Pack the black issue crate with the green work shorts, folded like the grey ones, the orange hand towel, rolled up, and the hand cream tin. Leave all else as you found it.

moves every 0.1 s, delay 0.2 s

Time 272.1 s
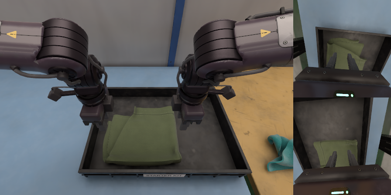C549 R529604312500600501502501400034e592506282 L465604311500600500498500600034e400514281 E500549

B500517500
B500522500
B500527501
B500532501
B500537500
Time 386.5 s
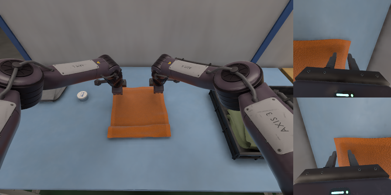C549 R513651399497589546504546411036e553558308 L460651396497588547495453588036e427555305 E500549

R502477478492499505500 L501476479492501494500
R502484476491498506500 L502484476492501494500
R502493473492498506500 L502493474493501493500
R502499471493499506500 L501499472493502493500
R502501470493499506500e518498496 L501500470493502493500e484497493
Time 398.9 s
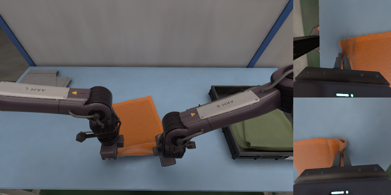C549 R515660309493596529521529407008e583556304 L468648301500600490495510599005e402550295 E500549

hold
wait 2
R500500499500500500508
R500497498499501500500 L499499500500499499500
R499494496497502499500 L497499500
R498493496496503499500e494494502 L497499499
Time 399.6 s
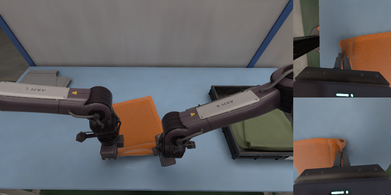C549 R515659309493596528521529407005e583556304 L468648301500600490495510599005e402550295 E500549

R497493496496503499500 L497500499
R497492495496502499500 L497500500
R498492494497502499500 L497499500499500500500
R498492495497502500500 L497499500
R498492495496502500500 L497499500
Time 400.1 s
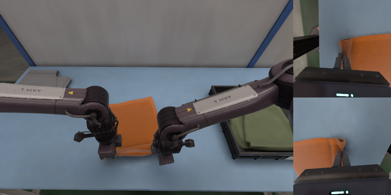C549 R514656307496598522518522404005e580553305 L466648301501599490494510599005e400550294 E500549

R498492495496503499500 L497499499
R498493495496503499500 L497500499
R498495494495502499500 L497500498
R497496493494502499500 L497499497
R497496492493502500500 L497499496
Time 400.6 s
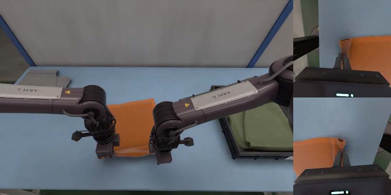C549 R513652305498599515513515402005e579552306 L464648301501599489494511599005e398550293 E500549

R497497491493502500500 L497500495
R498497491494502499500 L497500495
R498497492494502499500 L497499496
R497497492493502500500 L497499496
R497496492493502500500 L497499496
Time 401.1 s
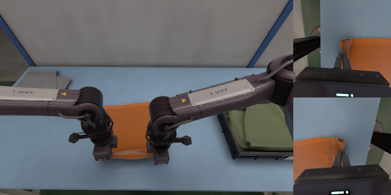C549 R511650301500600503510503401005e577552306 L462648300501599489494511599005e396550291 E500549

R497496492494502500500 L497499496
R497496492494502499500 L498500496
L499500497
R500499498
hold
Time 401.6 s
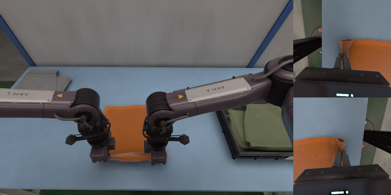C549 R509649297501600491506491401005e576553307 L461648298501599489494511599005e395550290 E500549

hold
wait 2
R500501503495501501500e499493500 L500500503496500500500
R500502507490501501500e497491501 L500502507492501500500
R501503509489500500500e494494502 L501503508490501500500
R501503509489500500500 L501503508490500500500
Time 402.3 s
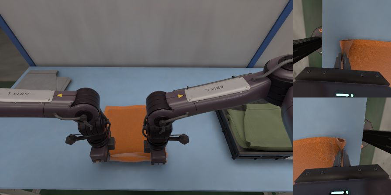C549 R509649298501599488505488401005e576551307 L461648299501599487494513599005e395550290 E500549

R500503508490500500500 L500502508490500500500e514496511
R500503507490500499500 L500502507490500499500e517492511
R500503508490500499500 L500502508490500499500e519496511
R500503508490500500500 L500503508490500500500
R500503508490500500500e482503503 L500504507490500500500
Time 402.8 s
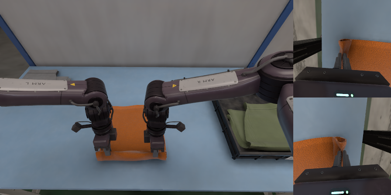C549 R509650303501595467505467406005e572551308 L460650303502595468495532595005e401549295 E500549

R501503508491500499500e477498503 L500504507490500500500e522502512
R500503509e481497502 L500503508e519497510
R500503509500500500500 L500502509500500500500e511496506
R501503508502500500500 L500503507502500500500e506498504
R500503508502500500500 L500503508503500500500
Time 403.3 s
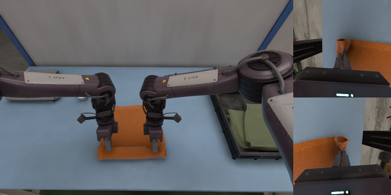C549 R508653308502588453505453412005e563551308 L460652308503588453495547588005e411549300 E500549

R500503508502500500500 L500503509503500500500
R500503509502500500500 L500503509502500500500
R501503509502500500500 L500504508502500500500
R501503509503500500500 L500504508502500500500
R500503509 L500503508502500501500
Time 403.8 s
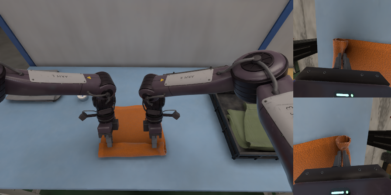C549 R508655314502590456505455411005e560552309 L460654314503590456495544590005e413549301 E500549

R500503508502500501500 L501502507502500501500
R501501505 L501501504502500500500
R501500501501500500500
L500500499
hold
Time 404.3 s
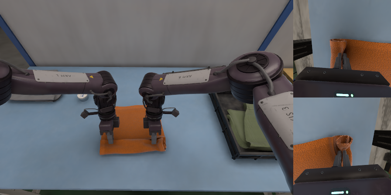C549 R508657318501591459505459409005e559553309 L460656318502591459495541591005e415550302 E500549

hold
L500499499
R501500499503500500500 L500499499502500500500
R501501499507500500500 L500500499507500501500
R501501499510499500500 L501501499511500501500
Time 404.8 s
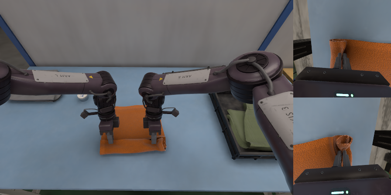C549 R508657318502591459505459409005e558553309 L460656318502592460495540591005e414550302 E500549

R501501499512500500500 L501501499511500501500
R501501499512500501500 L500501499511500501500
R501502500511500501500 L501502500511500500500
R501502500511500501500 L501502500511500500500
R501502500512500500500 L500502500511500501500
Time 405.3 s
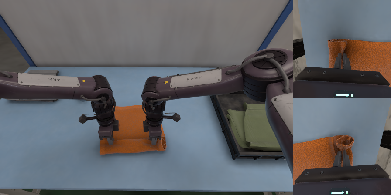C549 R508657319501598478506478403005e565551309 L460657318501598478494522597005e408549299 E500549

R501501500512500500500 L500502499511500501500
R501501499511500501500 L501501499512500500500
R501501499511500501510e503496499 L500500499512500500506e494497496
R501500499512500500505 L500499499512500501500
R501499500512500500511 L500499500512500501512
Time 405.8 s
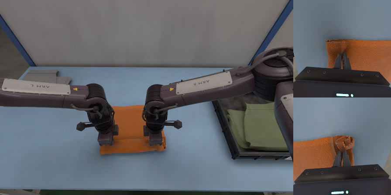C549 R508658319500600499506499400005e569549308 L460658319500600499494501600005e403548296 E500549

R501499502513500501500 L500499501512500501500
R501499503513500501517 L501498502513500501517
R501498502513500501500 L501497502513500501500
R501497502513500500500 L500497502513500500500e492509495
R501497502513500500500 L500497503513500500500e490513495
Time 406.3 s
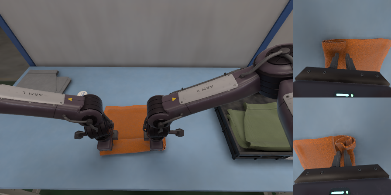C549 R508657320498597523505523403011e570547308 L460657319498597523495477597022e400547294 E500549

R500498501510500500500 L500497502510500501500
R500499500505500500500 L500498501505500501500
L501500500
hold
hold
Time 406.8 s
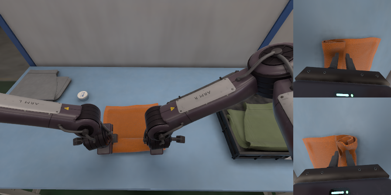C549 R508656321498592539505539408022e567547309 L459656321498592539495461592022e397551292 E500549

hold
hold
hold
L501500499
L501501499
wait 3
R501500498504500501497 L501499498505500500497
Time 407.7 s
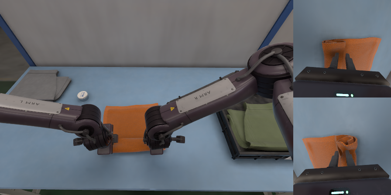C549 R508656321498592539505539408022e567547308 L459657321498592538495461592022e398551292 E500549

R501501497509500501500 L501499496509500500500e495510496
R501501495510500501500 L501500495510500500500e495512496
R500501494509500501500e488504502 L500501495509500500500e494512495
R500502496503500500497 L500501496503500500497e493511494
R501503496496500499500 L500502496496500500500e496508495
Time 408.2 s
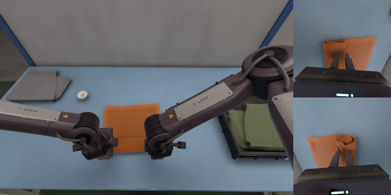C549 R508656320497587549504549413019e565549309 L460656320498587549495450587019e396554291 E500549

R501503498489500499497 L501503498489500500497
R501503499484500499500 L501503499484500500500
R501503499482500499497 L501502500483500500497
R501502499483500499500 L501502500483500499500
R501502500484500500497 L500502499484500499497
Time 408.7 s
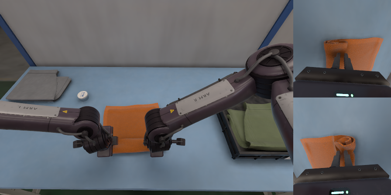C549 R508657319498594535505535407008e567548309 L460658319498594535495465593008e395557290 E500549

R501502499484499500500 L500502499485501499500
R501502498484499499500e499500500 L501502499485501500500
R500503498483500499500 L501501499484500500500e513499510
R500502498483500499500 L500500499484500499500
R501502498483500500500 L500499500484500499500e516496512
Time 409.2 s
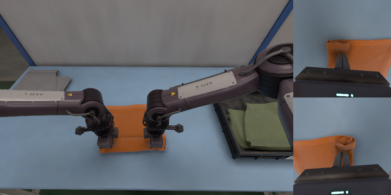C549 R508657320500600506506506400004e570547308 L460658319500600506495494600000e397555292 E500549

R501502498483500500500 L500499499484500500500
R501501498483500499500 L500498500484500500500
R501501498483500499500 L501499499484500499500e522501513
R500501498482500499508 L501499499484500499513
R500501498483499499500 L500498499484500500500e530501515
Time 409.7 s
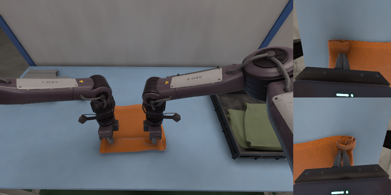C549 R508658320501597475505475403004e565550309 L459658319502597474495526597000e405554297 E500549

R500500497485500500517 L500498498485500500524
R500498495490500500500 L501497498491500500500e521501508
R500497495496500500512 L502497494497500500520
R500497493 L501497493
R501497493501500501510 L500498493501500500512e499495500
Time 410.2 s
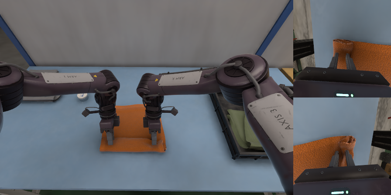C549 R508658318503588452505452412028e553554309 L460657318503588452495548587031e418555303 E500549

R501497495 L500499493e499496501
R501497495500500500510 L501498493500500500511e499499499
R501497494 L501498492500500500500e498499500
R501497494500500500510 L500499493501500500512
R501497494 L500498492
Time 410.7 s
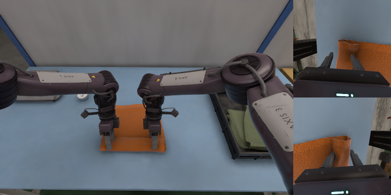C549 R508657316502588452505452412051e556554309 L460655315503588452495548588058e416553303 E500549

R501497494 L500498493
R501497494 L501498493
R501497495501500500497 L501498493501500500497
R501500495506500500500 L500501494506500500500
R501503496512500501500 L500504496512500501500
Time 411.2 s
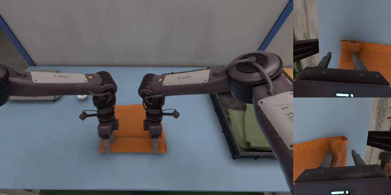C549 R508655313502588453505453412061e558553309 L460654312503588453495547588069e413551301 E500549

R501504497515500501500 L501505497516500501500
R500504498515500501500 L501505498516500501497
R500505499515500501497 L501505499516500501500
R501505499515500501500 L501505499516500500500
R501505499516501501500 L500505499516500500500
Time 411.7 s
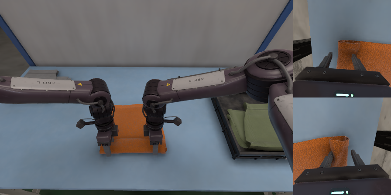C549 R508657312501597475506475403055e567551309 L460656311501597476495524597063e405550297 E500549

R501505499516501501500e503496499 L500505499515500501500
R501504500515500500500e501497500 L501505499515500501500
R500503500514500501500e500499500 L501504500515500501500
R500502499508500501500 L500502500509500500500
hold
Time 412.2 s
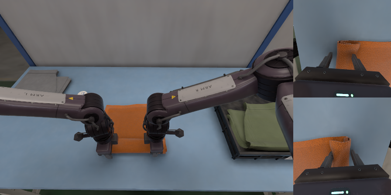C549 R508660313500600504505504400055e570550308 L460659311500600505495495600063e399551293 E500549

hold
hold
hold
R501499499501500499497 L501500500501499501497
L501500501502499501500
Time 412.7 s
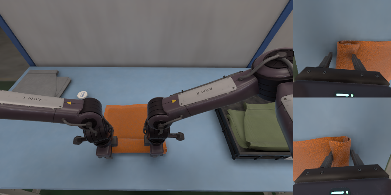C549 R508660313499600508505508400055e570550308 L460660311500599510495490599063e398552292 E500549

R500500500501500500500 L501500502502500500500
R500499500502500500500 L500500502503500500500
R500497499507500500500 L500499501507500500500
R501495498512500501500 L501497499510500501497
R501494497514500501500 L501495497511500501500e502498500
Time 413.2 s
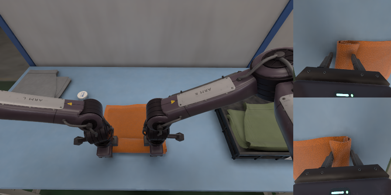C549 R508660313500599512505512401052e569549308 L460660312499599515494485599060e398552292 E500549

R501494497515500500500 L501495497512500501497
R501495498515500500500 L501495498512500500500
R501495498515500501497 L500496498512500500497e496508497
R501495497515500501500 L500496498512500501500e497512498
R501495496514500500500 L501496497511500501497e498513498
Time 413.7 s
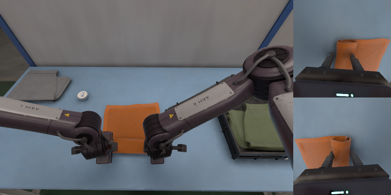C549 R508657312498592538505538408052e566549309 L460658312498593536495463593051e398552292 E500549

R500496496510500500497 L501498496509500501500e499511499
R500499495507500500500 L501500496506500500497e500506499
R501500496505500500497 L501500496505500500500
R501500496505500500500 L501499495505500501497
R502500496505500500497 L502500495505500501500
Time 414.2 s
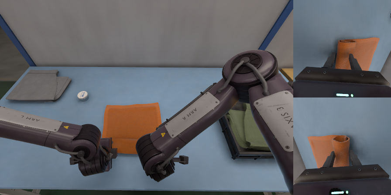C549 R508656311497583556505556417043e556552309 L460657311497586551495448586045e397558291 E500549

R501501496503500500500 L501501496504500500497
R501503498496500500497 L500501498498500500500
R501504499488500500500 L501501499492500500497
R501504500484500500497 L502502500489500499500
R501504500483500499500 L502502500488500499497
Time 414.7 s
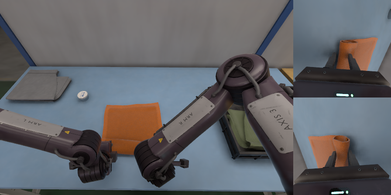C549 R509657310498583556505556417037e554554309 L460658309497584553495446584036e398559292 E500549

R500505499483500499497e519493498 L501502500488500500500
R499504499485500500500e515494498 L500502500489500500497
R500501499493500500497 L500501499495500500500
R501500499502500501500 L500499498502500500497
R501500497506500501497 L501499497506500500500
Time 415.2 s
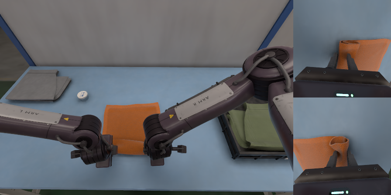C549 R508659310499595530505530405028e566550309 L460659310498594535495465593030e396557291 E500549

R500499497506500500500 L501499498507500500497
R501500498506500500497 L501499499506500500500
R501500499506500500500 L500499499505500501497
R501499499505500500497 L501499499504500501500
R501499499504500500500 L501500499503500500497
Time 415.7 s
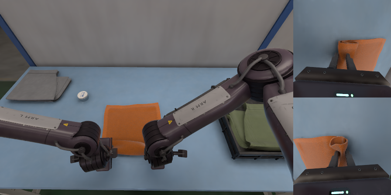C549 R509659310498592539505539408023e564551309 L460659309498590544495456589022e396558290 E500549

R501499499503500500497
R501499499502500500500 L500499499501500500497
R501500499501500500497
L501499499500500500497
R500500499500500500497
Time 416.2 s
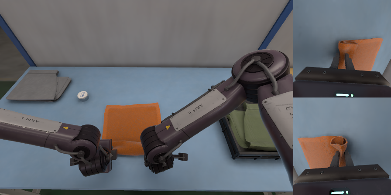C549 R509659310498590544505544411015e561552309 L460659309497588548495452588018e396559290 E500549

L501500499500500500497
R501499499500500500497
hold
hold
hold
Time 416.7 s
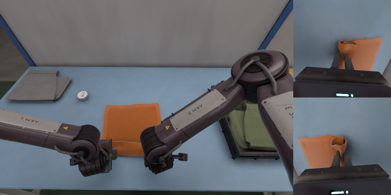C549 R509659309498590544506544411012e561552309 L460659309498588548495452588015e396559290 E500549

hold
hold
R501500499
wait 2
R501499500494500500500 L501499500497500501500
R501497500488501500500 L501499501495500501500
R501495500486501500500 L501499502494500500500e502492502
R501494499485500500500 L501498501493500500500
R500494499485499500500e512494498 L501498500493500500500
R500495499486500500500e509494498 L500498500494500500500
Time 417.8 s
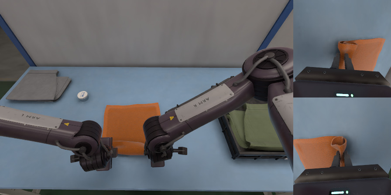C549 R509658310499595531505531405012e567549309 L460658310497591542495458590015e396557291 E500549

R500495499486500500500 L500499501494500499500
R501495499485500499500 L500499501493500499500
R501494499485500499500 L500498501493500500500
R500494499486500500500 L501498501494500500500
R501497502486500500500 L501499500495500500500
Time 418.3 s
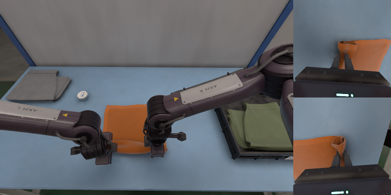C549 R509655310500600503505503400012e572547308 L460658310498595530495470595015e396555290 E500549

R501500505487500499500 L501499499496500500497
R500500506487500499500 L501499500497500500500
R500500506487500499500 L500499500497500500500
R500501506487500499500 L500499500497500500500
R500501506488500499500 L500499500497500500500
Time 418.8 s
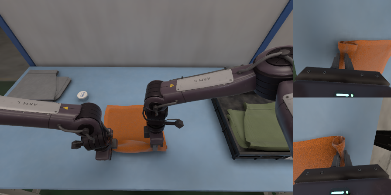C549 R509654312501597477505477403012e569549308 L460657311499598522495478597015e396554291 E500549

R501500506488500500500 L501499500497500500500
R501500506488500500500 L501499500497500500500
R500501506493500500500
R500502507
R501502507
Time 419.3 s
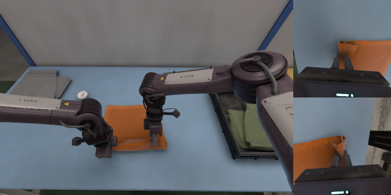C549 R508655315502589454505454411012e559553309 L460657311499599516495484599014e396553291 E500549

R501502507
R501502507
R500502508
R500502508
R501502507
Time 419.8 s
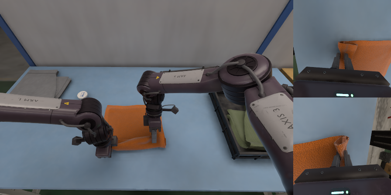C549 R508656320502588452505452412012e554554309 L460657311499599515495485599014e396553291 E500549

hold
hold
hold
hold
R501501499503500499500
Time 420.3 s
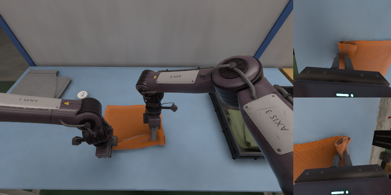C549 R508657323502588452505452412012e551555309 L460657311499599515495484599014e397553291 E500549

R501501499505499499506
R501501499506499500500
R501502499506500501513
R502501500507501501500e510495501
R501500502507500500506 Le501500501
